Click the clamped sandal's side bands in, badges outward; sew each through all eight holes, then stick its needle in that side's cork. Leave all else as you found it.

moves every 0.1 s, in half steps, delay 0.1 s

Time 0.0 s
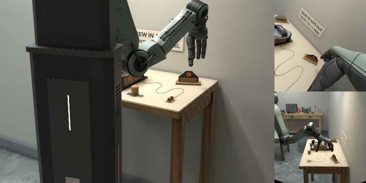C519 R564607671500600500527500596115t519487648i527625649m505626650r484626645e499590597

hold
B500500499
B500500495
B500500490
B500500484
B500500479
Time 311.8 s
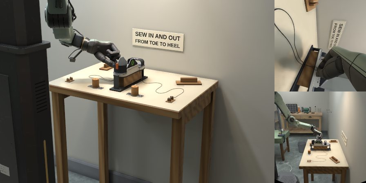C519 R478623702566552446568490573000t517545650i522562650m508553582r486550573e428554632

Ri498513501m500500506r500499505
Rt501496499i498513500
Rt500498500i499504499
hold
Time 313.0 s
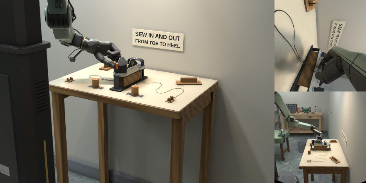C519 R478623702566553446568490573003t519540648i521572650m508553590r486548580e428554631

R491478504511496517500
R499478497516494520500
R503476495519494524500
R503476495520492527500i500501500
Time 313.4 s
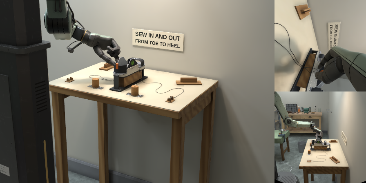C519 R476618703559567454566492574003t519540648i521572650m508553590r486548580e429558623

R503476495520492525500t500503500i500498500
R504476493520494525500t500504500i500496500
R507476492521494528500t500504500
R509478491521492528500t500501500i500499500
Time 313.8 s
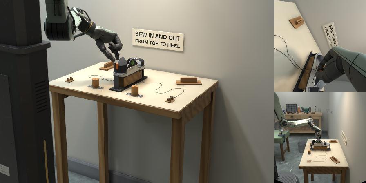C519 R476614702547582467564494577000t519542648i521571650m508553590r486548580e432562610

R512478491522492526500t500501500i500499500m500500498r500500499
R515478490520492525500m500499500r500501500
R518480487520492527500m500500499
R522482485521494528500t500501500i500499500m500500499r500500499
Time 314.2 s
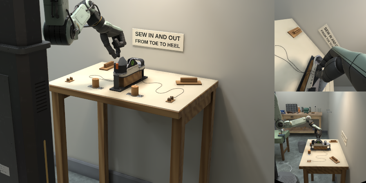C519 R478609701528595486560495580000t519544648i522568650m508552589r486549579e433564599

R525482484521494528500m500501500r500499500
R525482484519494524500m500500499r500500499
R518488487514496517500m500500501r500500501
R507496495507498508500
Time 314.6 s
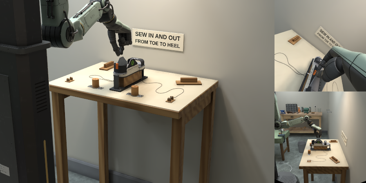C519 R482605698510599500557495582000t519545648i522568650m508553589r486548579e433564592

hold
hold
R500500500
hold
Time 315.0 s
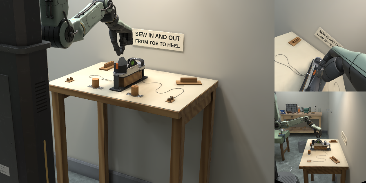C519 R483605698506600503557494582000t519545648i522568650m508553589r486548580e433564591

hold
hold
hold
R515506490499500502500t500498500i500502500
R529514480496500503500
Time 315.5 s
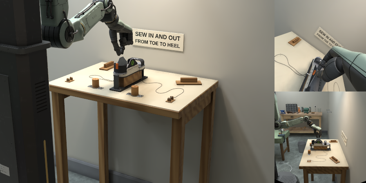C519 R483605698506600503557494582000t519545648i522568650m508553589r486548580e433564591

R523530483
R511544492
R501548498
R497542501
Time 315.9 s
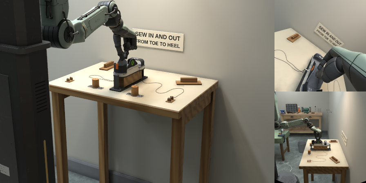C519 R488611695505600501557496582000t519543649i522569650m508553589r486548580e433564591

R496534503
R496526503
R497516501
R498508499
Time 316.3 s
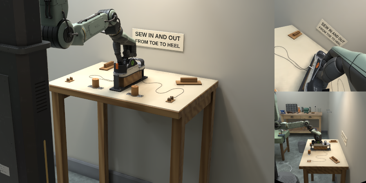C519 R487619695505600501557496582000t519543649i522569650m508553589r486548580e433564590

R500504500
hold
hold
hold
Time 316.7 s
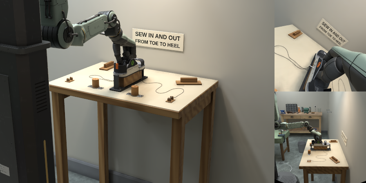C519 R487620695505600501557496582000t519543648i522569650m508553589r486548580e433564590

hold
hold
hold
R498502499
hold
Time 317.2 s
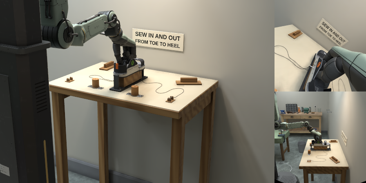C519 R487620695505600501557496582000t519543648i522569650m508553589r486548580e433564590

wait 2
Rt501503500i500498500
Rt500504500i500496500
hold
Rt500505500i500496500
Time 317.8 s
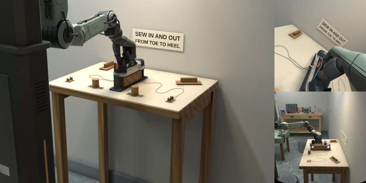C519 R487620695505600501557496582000t519545649i522567650m508553589r486549580e433564590

Rt501505500i501495500
Rt501503499i501498499
Ri500498499m500500499r500500498
R501504503500500500500t500505499i500497499m500500498
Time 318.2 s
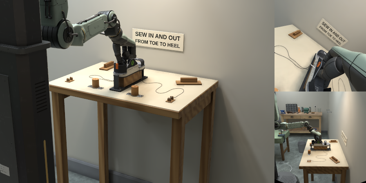C519 R487620695505600501557497582000t519545649i522565650m508553589r486549580e433564590

Rr500500498
R500502500
hold
Rt500502499i500498499
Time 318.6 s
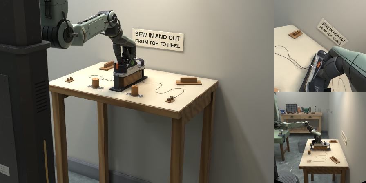C519 R487620695505600501557497582000t519547650i522565651m508553587r486549578e433564590

Rt500499500i500499500
Ri500501500
Rt500498500
Rt500498500i500501500
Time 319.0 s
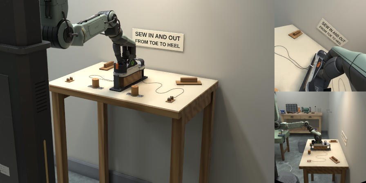C519 R487620695505600501557497582000t519546649i522566651m508553587r486549578e433564590

Rt500497500i500502500
Rt500494500i499505499
Rt500493500i499505499
R500502500t500492501r500500501
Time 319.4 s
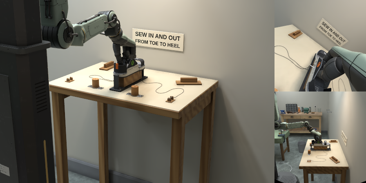C519 R487620695505600501557496582000t519544649i522569650m508553587r486549578e433564590

Ri500501501
Rt500494501
hold
Rt500495501
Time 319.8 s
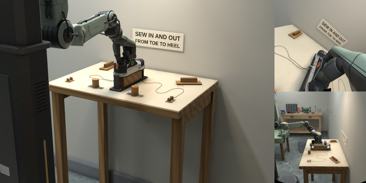C519 R487620695505600501557496582002t519541649i521571651m508553587r486548578e433564590

hold
hold
hold
R499502497504500500500t500497501
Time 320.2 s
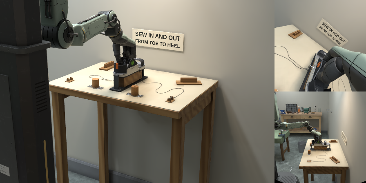C519 R487620695505600501557496582003t519539649i521571651m508553587r486549578e433564590

R499500497509500500500
R500502500512498500500
R501502503511498501500t500497501
Rt501499501
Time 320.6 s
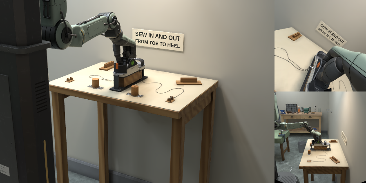C519 R487620695505600506556492582004t518538650i521571651m508553587r486549578e432564588

hold
Rt502500501
Rt502501500
hold
Rt502502500
hold
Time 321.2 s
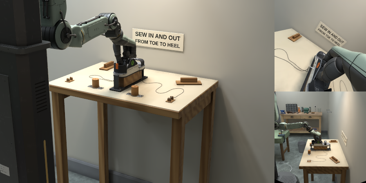C519 R487619695504600508556491582004t518539650i521571651m508553587r486549578e431564587

Rt503502500
Rt503502499
Rt503503499
Rt503503499
Rt503503499
Rt503503499
hold
R500500500
R499496497
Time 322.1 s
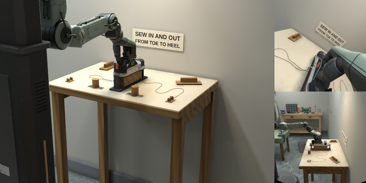C519 R487620696504600508556491582002t520540649i521571651m508553587r486549578e431564587

R498496499501500503500
R498498499498500504500t499500500
hold
Rt498499501
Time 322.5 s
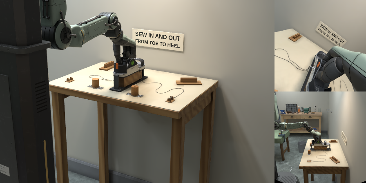C519 R486619695502600508556492582001t521542649i521571651m508553587r486549578e431564587

Rt499500500i500499499m500500501
Rt499501500m500500502r500500501
Ri500499500
Rt500502499
Rt500501500
hold
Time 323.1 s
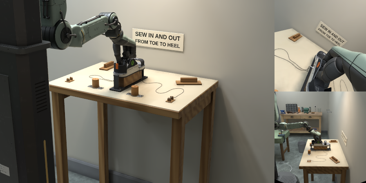C519 R486619695502600508556492582000t519543649i521570651m508553589r486549579e431564587

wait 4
R500502500
hold
R500502500
hold
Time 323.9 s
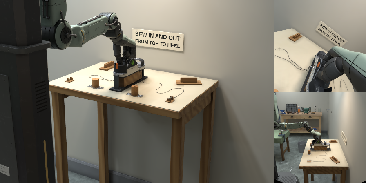C519 R486620695502600508556492582000t519543649i522569651m508553589r486549579e431564587

hold
R499500502
hold
hold
hold
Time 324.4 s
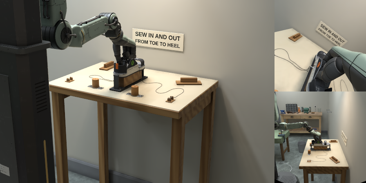C519 R486620695502600508556492582000t519543649i522569651m508553589r486549579e432564587

hold
R500502500
Rt501501499
hold
Rr500500501
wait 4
Rt500500501
hold
hold
hold
Rt500503500i500497500
Rt500506500i501494500
Rt500506500i501494500
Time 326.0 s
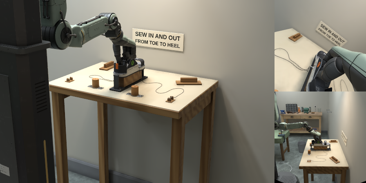C519 R486620695503600508556492582000t519543649i522569651m508553589r486549580e432564587

Rt501504499i501496499r500500499
Rt501503499i501496499m500500499r500500498
Rt500503499i500496499m500500498
Rt500503500m500500499
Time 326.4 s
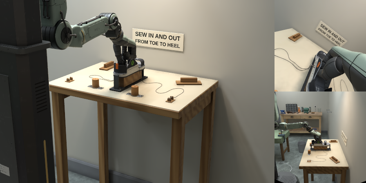C519 R486620695502600508556492582000t519548649i522563651m508553589r486549580e432564587

R498500499t500503500i500499500
Rt500502500i500499500
Rt500501500i500499500
Rt501498500i500501500
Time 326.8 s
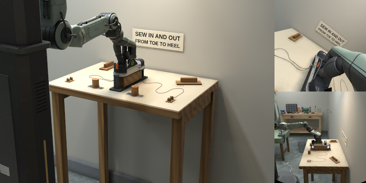C519 R487620695502600508556492582000t519550649i522562650m508553588r486549578e432564587

R500500500t501494500i499508501m500500501r500500501
Rt500492499i498511501m500500502
Ri499507500
Rt500496500i500502499r500500501
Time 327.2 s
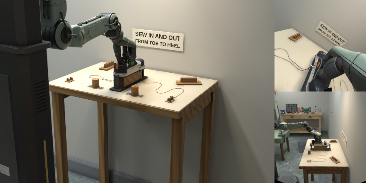C519 R486620695502600508556492582000t519546649i521568651m508553589r486549579e432564587

hold
hold
R501496498
R504476497
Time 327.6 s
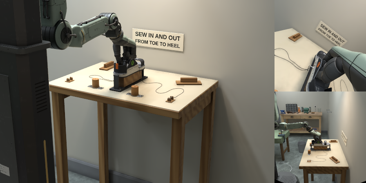C519 R486620695503600508556492582001t519542649i522570650m508553590r486549580e432564587

R503452499
R493434505498504499500
R480432512494506494500t500499500i500502500
R468464521486510488500
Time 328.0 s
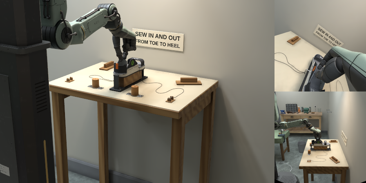C519 R486610695503600507557492582001t519542649i522570650m508553590r486549580e432564588

R458502527480516482500
R460524526477520480500
R466536520477520480500
R470540518478520479500
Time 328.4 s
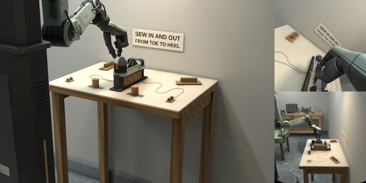C519 R479608699515599493565495575002t519541649i522572650m508553590r486549580e433564595

R472542517479518479500
R477544513480516482500
R484544507483514486500
R493536501490508492500
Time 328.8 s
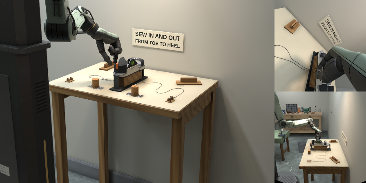C519 R473618702528593474575495566002t519541649i522572650m508553590r486549580e433562607

R500528496
R503516495
hold
hold
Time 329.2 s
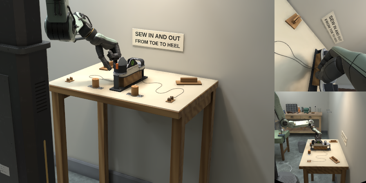C519 R473624701530590469577495563002t519541649i522572650m508553590r486549580e432562611

hold
hold
hold
R501500498
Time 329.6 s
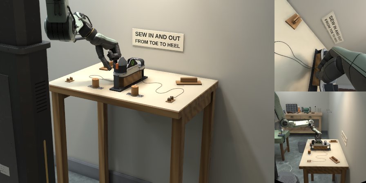C519 R473624701530590470577496564002t519541649i522572650m508553590r486549580e432562611

hold
hold
hold
R501500498
R504498497
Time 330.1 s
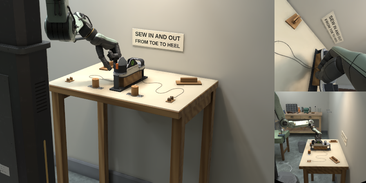C519 R473624701530590470577496564002t519541649i522572650m508553590r486549580e432562611

R504498497
R504498497
hold
hold
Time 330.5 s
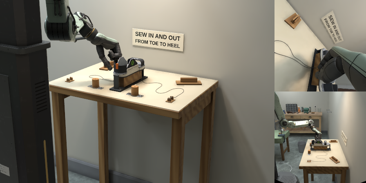C519 R474623701530590470577496564002t519541649i522572650m508553590r486549580e432562610

hold
hold
hold
hold
R501500498
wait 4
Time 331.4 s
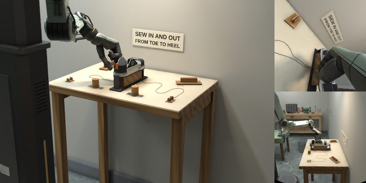C519 R474623700530590470577496564002t519541649i522572650m508553590r486549580e432562610

R501488503504496505500
R502476505509492509500
R505466503514488512500
R509460500518484517500t500501500i500499500
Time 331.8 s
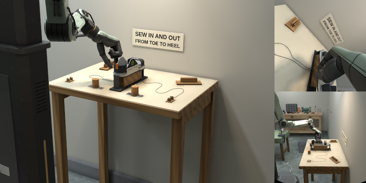C519 R474620702527593475575496567002t519541649i522572650m508553590r486549580e433562608

R515458494518484517500t501502500m500500499r500500499
R519458494518484517500m500500498r500500498
R523462492517484519500t500501500m500499500r501500500
R528466486518484517500m500500501r500500501
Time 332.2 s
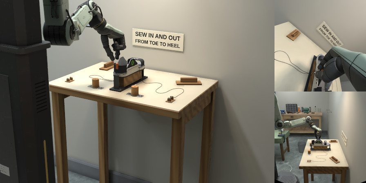C519 R476612701518598489567496574000t520542649i522571650m508553589r486549579e434564598

R531470481518484517500m500500501
R528476481515486515500t500499500
R517486489510492508500
R506496497
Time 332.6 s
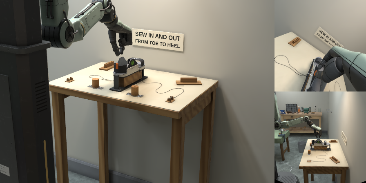C519 R483605698505600504558494581000t520542649i522571650m508553590r486549580e433564591

hold
hold
hold
hold
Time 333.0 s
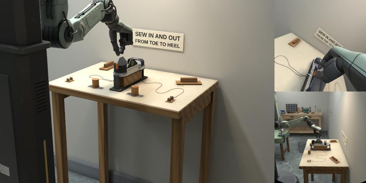C519 R483605698505600505557494582001t520542649i522571650m508553590r486549580e433564591

hold
R516506488502500501500
R529514477503498504500
R522530480
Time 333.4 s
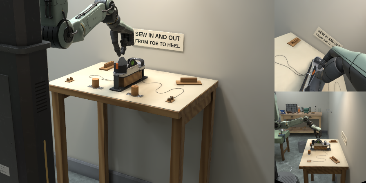C519 R485606697504600505557493582001t520542649i522571650m508553590r486549580e433564590

R509544491
R501546498
R497542501
R496534503
